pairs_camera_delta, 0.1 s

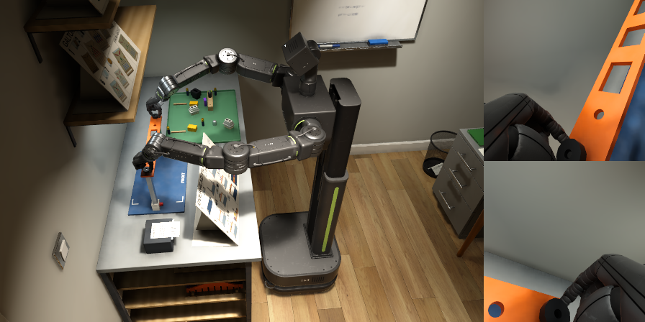R -407 -216 1868, 2 72 69, -93 -24 29, 13, tips 10 21 104, 12 56 105, 6 37 56, -8 33 50, -18 33 45. L -386 33 1606, 2 73 69, 90 29 -33, 13, tips 11 -21 104, 13 -58 105, 5 -36 55, -8 -34 50, -18 -33 45. Base. Camera 1386, -2 -72 -69

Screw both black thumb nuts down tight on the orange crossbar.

R: position x=+0 y=+0 z=-2 rotation rx=+0.8 ry=+13.0 rz=+12.7 grip=-13 thumb thumb_x=+3 thumb_y=+5 thumb_z=-1 index index_x=+0 index_y=-4 index_z=-1 middle middle_x=+0 middle_y=+0 middle_z=-1 ring ring_x=+0 ring_y=+1 ring_z=-1 little little_x=+0 little_y=+0 little_z=+0 | L: position x=-1 y=+0 z=+0 rotation rx=+0.5 ry=+12.4 rz=+12.5 grip=-13 thumb thumb_x=+1 thumb_y=-6 thumb_z=-1 index index_x=+1 index_y=+5 index_z=-1 middle middle_x=+0 middle_y=+0 middle_z=-1 ring ring_x=+0 ring_y=+0 ring_z=-1 little little_x=+0 little_y=+0 little_z=-1 | base forward=+0 left=+0 turn_left=+0.0
